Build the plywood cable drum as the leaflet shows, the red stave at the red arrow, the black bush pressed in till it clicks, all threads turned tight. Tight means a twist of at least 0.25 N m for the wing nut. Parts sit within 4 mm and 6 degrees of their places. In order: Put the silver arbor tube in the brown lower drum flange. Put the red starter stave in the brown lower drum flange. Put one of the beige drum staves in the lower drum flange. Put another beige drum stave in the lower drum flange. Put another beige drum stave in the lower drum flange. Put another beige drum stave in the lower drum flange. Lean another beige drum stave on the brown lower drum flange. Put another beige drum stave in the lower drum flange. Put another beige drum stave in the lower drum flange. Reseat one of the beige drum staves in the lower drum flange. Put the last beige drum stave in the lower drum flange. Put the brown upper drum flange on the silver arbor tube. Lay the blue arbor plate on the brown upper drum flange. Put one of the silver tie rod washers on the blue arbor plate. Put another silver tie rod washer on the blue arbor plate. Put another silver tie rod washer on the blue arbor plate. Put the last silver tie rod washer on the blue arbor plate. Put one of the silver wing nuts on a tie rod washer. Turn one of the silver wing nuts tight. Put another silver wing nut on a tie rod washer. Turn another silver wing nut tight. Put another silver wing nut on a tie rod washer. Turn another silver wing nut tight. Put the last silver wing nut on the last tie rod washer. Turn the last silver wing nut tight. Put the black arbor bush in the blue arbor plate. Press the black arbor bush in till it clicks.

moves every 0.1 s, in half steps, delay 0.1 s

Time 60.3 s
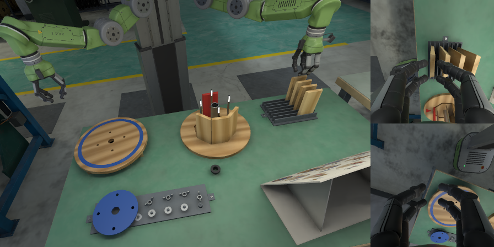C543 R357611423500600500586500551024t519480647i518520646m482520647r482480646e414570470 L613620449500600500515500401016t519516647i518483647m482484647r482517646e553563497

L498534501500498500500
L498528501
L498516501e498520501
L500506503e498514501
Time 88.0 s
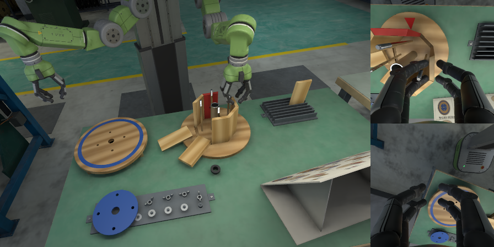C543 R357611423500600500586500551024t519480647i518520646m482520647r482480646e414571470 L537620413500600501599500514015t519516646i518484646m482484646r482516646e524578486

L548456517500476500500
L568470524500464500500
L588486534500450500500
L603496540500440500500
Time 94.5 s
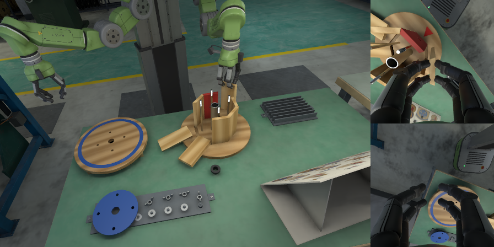C543 R357611423500600500586500551024t519480647i518520646m482520647r482480646e413572470 L531617429500600501559499580005t519510645i518489646m482490646r482511645e521582500

L494502495
L498500501
hold
hold
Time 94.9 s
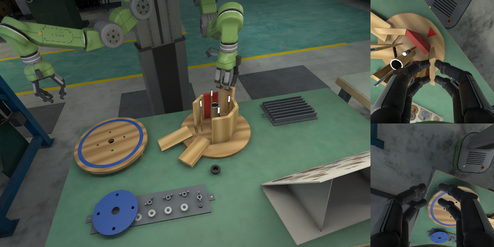C543 R357611423500600500586500551024t519480647i518520646m482520647r482480646e413572470 L530618428500600500559500580005t519510645i518489646m482490646r482511645e521583499

L501498502
hold
hold
hold
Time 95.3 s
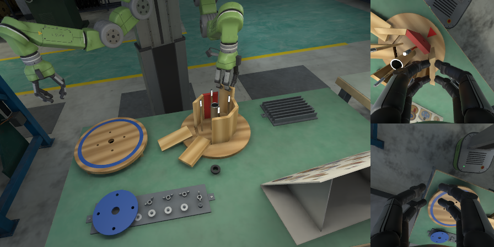C543 R357611423500600500586500551024t519480647i518520646m482520647r482480646e413572470 L530618428500600500559500580005t519510645i518489646m482490646r482511645e521583499

hold
L495510496500502500500
L490522490e497508492
L490526487499502498500e498506497
L494526492
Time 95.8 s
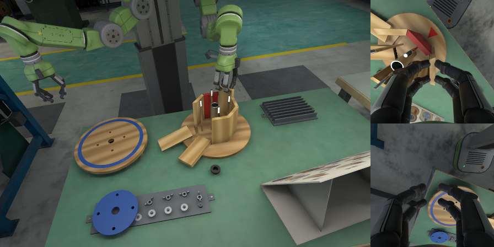C543 R357611423500600500586500551024t519480647i518520646m482520647r482480646e413572470 L529621426500600501560500580005t519510645i518489646m482490646r482511645e521584498

L496526498
L498522501
L500512503
hold
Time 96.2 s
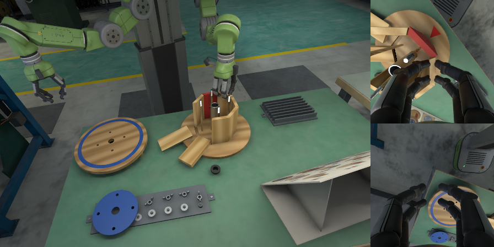C543 R357611423500600500586500551024t519480647i518520646m482520647r482480646e413572470 L528626425500600500560500580005t519510645i518489646m482490646r482511645e520586498

hold
hold
L502500503
L502502503
hold
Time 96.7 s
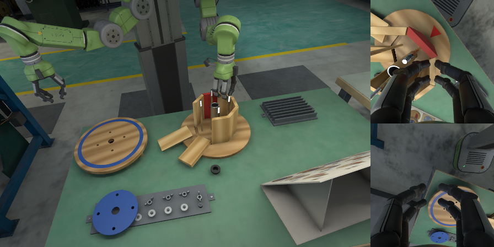C543 R357611423500600500586500551024t519480647i518520646m482520647r482480646e413572470 L528626425500600500560500580005t519510645i518489646m482490646r482511645e521586498

hold
Lt500487494i500521490m500520490r500481491
Lt500500501i500501500m500501500r500499500
Lt500501500i500499500m500499500r500501500
Lt500501500i500499500m500499500r500501500
Lt500501499i500499500m500499500r500501500
Lt500501499
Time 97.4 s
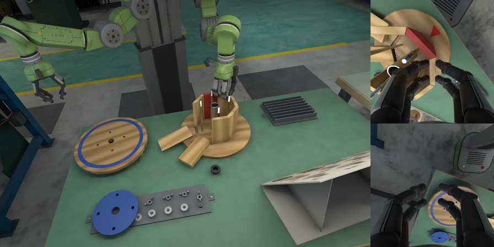C543 R357611423500600500586500551024t519480647i518520646m482520647r482480646e413572470 L528627425500600500560500580010t519513646i518487646m482488646r482514646e521586499

Li500499499m500499499r500501499
hold
hold
Lr500499500
Lt500501501i500499501m500498501r500500501
Li500498501m500497501r500501501
Lt500502501
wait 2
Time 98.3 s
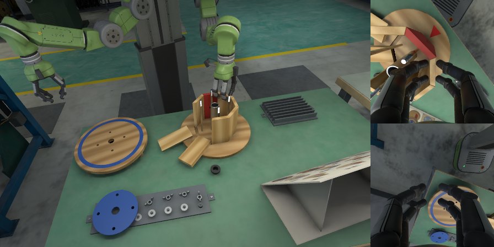C543 R357611423500600500586500551024t519480647i518520646m482520647r482480646e413572470 L528627425500600500560500580015t519516646i518484646m482484646r482516646e521586499

R513500490500494500500t500494500i500505501m500506500r500495501 L502482503t500504500i500496500m500496500r500504500
R529502475500486500500t500489500i500511501m500511500r500489501 L502464503
R545502461500476500500t500485499i500515500m500516499r500485500 L501446502
R559504448500468500500t500483500i500517500m500518500r500483500 L501434502i500498500
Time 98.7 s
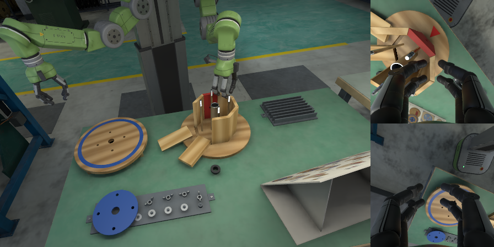C543 R362612417500600501581500559044t519470647i518530647m482529647r482470647e415572469 L528620425500600500560500580022t519519646i518481646m482481646r482519646e521583498

R576506435500460500500t500483500i500518500m500518500r500482500 L503430500
R591508428497454500500t500483500i500518500m500518500r500482500 L503436500
R602512430497452500500 L503448500
R607514436499450498500 L503462500
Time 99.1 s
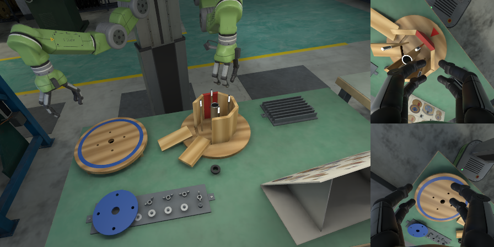C543 R380614403499600501558500581085t519449647i518550647m482550647r482450647e419573466 L529607425500600500560500580023t519520646i518480646m482480646r482519646e521573496

R613514444499450498500 L503478500501500502500
R618516453499450498500 L501488502
R621518464499450498500
R624520471499448498500
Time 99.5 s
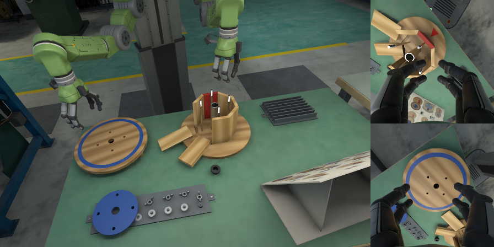C543 R404618392499600501525499597089t519447647i518552647m482552647r482448647e423575463 L529604424500600500560500580023t519520646i518480646m482480646r482519646e521569496

R623518477498448497500
R626520480498450497500
R624520479499452498500
R623520477499452498500
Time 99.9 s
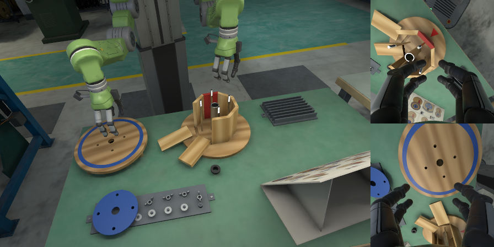C543 R430622386499600501489499599089t519447647i518552647m482553647r482448647e429576461 L529604425500600500560500580023t519520646i518480646m482480646r482519646e521569496

R625520476500450497500
R625520476500450497500
R623520474498450497500e539486463
R622520475498452497500e543488460
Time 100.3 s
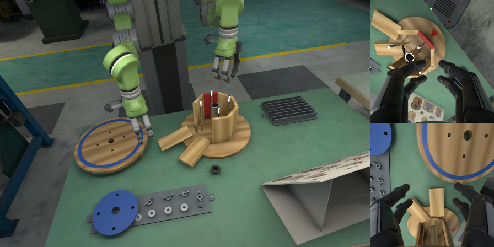C543 R456627380499600501454498589089t519447647i518552647m482553647r482448647e436576454 L529604424500600500560500580023t519520646i518480646m482480646r482519646e521569496

R620520477498452497500 Le500476503
R616524477498454497500 Le500478503
R603526477498458497500
R588530481499466498500 Le500476503
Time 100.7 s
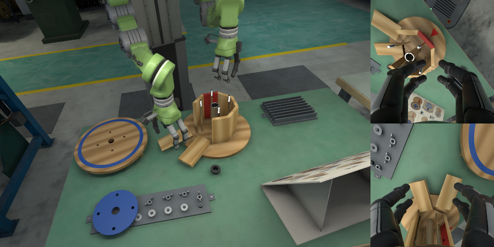C543 R480632375499600501428499569089t519447647i518552647m482553647r482448647e447573444 L529604424500600500560500580023t519520646i518480646m482480646r482519646e521569496

R563536487499474498500 Le500476503
R540544493498484497500
R519546498498492497500
R504538499
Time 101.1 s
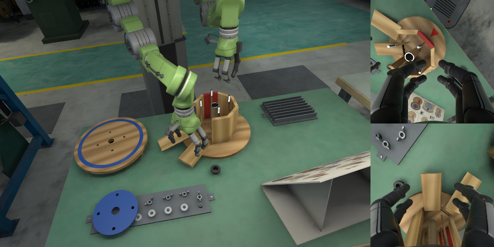C543 R490641373499600501419499558089t519447647i518552647m482553647r482448647e453574440 L529604424500600500560500580023t519520646i518480646m482480646r482519646e521569496

R496524501
R497512502
hold
hold
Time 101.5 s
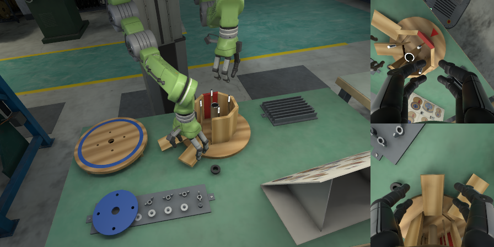C543 R490645373500600500419500558089t519447647i518552647m482553647r482448647e452575440 L529604424500600500560500580023t519520646i518480646m482480646r482519646e521569496

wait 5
L498498501
hold
L498498501
hold
hold
R497514502t500503500m500499500r500501500
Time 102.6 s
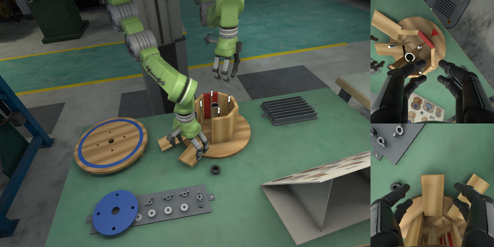C543 R490645373500600500419500559089t519447647i518552647m482553647r482448647e452575440 L529604424500600500560500580023t519520646i518480646m482480646r482519646e521569496

R497530502t500509500i500491500m500490500r500509500
R498536504502502499500t500503500i500499500m500498500r500502500
R498534504t500504500i500494500m500494500r500506500
R497532502t500497500i500502500m500502500r500498500
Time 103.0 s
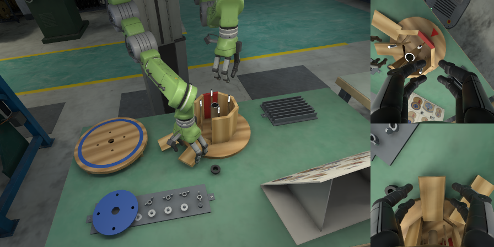C543 R489652373500600501419499559080t519453647i518548647m482548647r482452647e452576439 L529604424500600500560500580023t519520646i518480646m482480646r482519646e521569496

R498528501
R500524503
R499522506
R500512503
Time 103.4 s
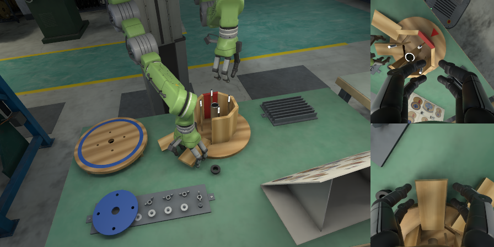C543 R489658373500600501419500559083t519451647i518550647m482549647r482451647e453578439 L529604424500600500560500580023t519520646i518480646m482480646r482519646e521569496

hold
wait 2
Rt500507500i500495500m500495500r500505500
Rt500512500i500490500m500489500r500511500
Rt500512500i500489500m500488500r500511500
